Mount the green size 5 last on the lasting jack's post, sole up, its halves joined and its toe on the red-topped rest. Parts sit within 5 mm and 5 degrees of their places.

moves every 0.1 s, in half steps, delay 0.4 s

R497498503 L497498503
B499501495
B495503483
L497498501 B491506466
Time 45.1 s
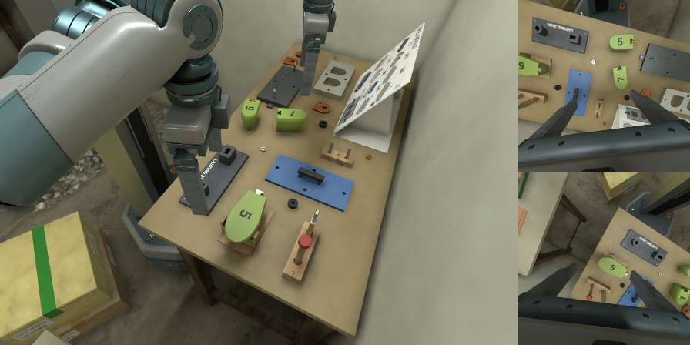C551 R480598324500600500507500600128e418562275 L533606416500600500507500600128e533556500

R495496502 B487510450
B484512439
B482513432
B481514429
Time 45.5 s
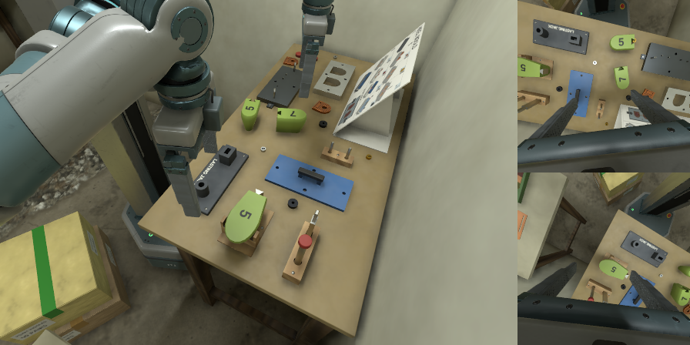C551 R473598322499600500512500599128e409562276 L530606412500600500512500599128e534556495

B482514431
B484512439
B488509451
B492506466
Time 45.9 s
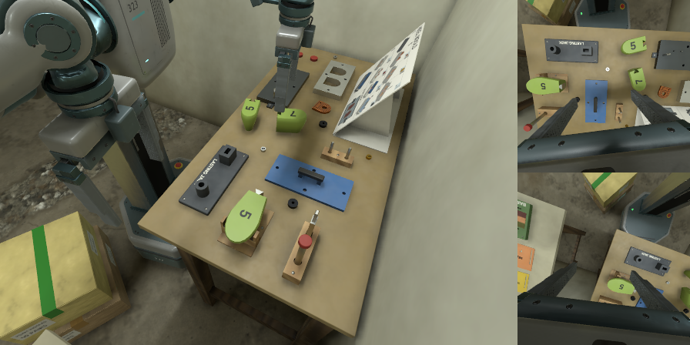C551 R442598317500600500531500595128e370562284 L514606394500600500531500595128e535556475

B496503483
hold
hold
hold
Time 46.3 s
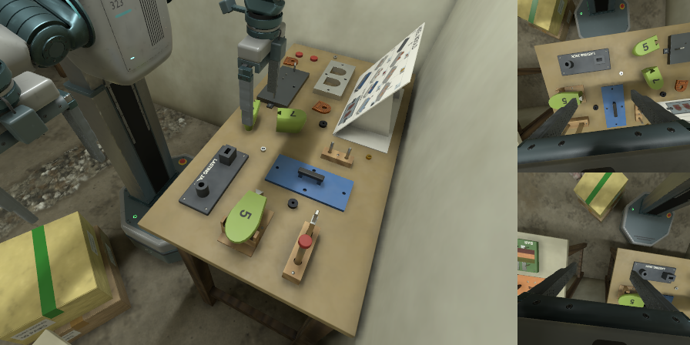C551 R417598318500600500544500590128e342562296 L501606384500600500544500590128e533556460

hold
R515502506498508499496 L501496522e505484518
R538506508498518499489 L507496544e514474543
R572514509498530499500e554442486 L520496576e525474574
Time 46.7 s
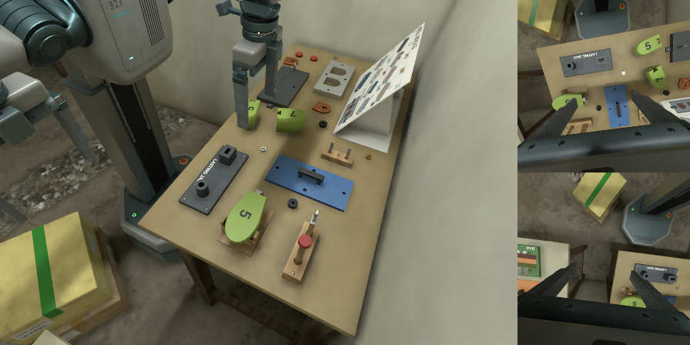C551 R417598318500600500545500589128e341562297 L501606383500600500545500589128e533556460

R597518513500538500492 L527498603e532486599
R616524515500544500500 L530498622
R627526513501548498492 L533498630500502500500
R629526514499548497500 L533498632
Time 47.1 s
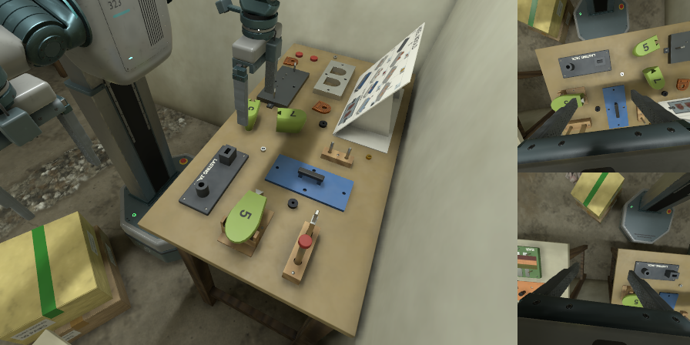C551 R421599318500600499552500585117e344556296 L502606388500600500545500589128e535552465

R629526514499548497492 L532498633
R627526513499548497500e627436503 L532498633
R627524513499548497492e629446508 L532500633
R627524513499548497500e629452514 L532500629
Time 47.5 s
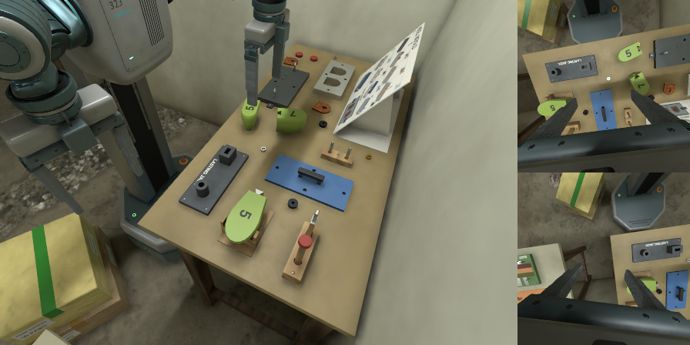C551 R441603320499600500572501569101e362543293 L507606408500600499546500589128e540553485

R629524514499548497493e627460518 L528498621
R630526512500548496500e629470523 L523498599
R628526512500548496492e630478528 L517498573
R628526512499548497500 L508500543
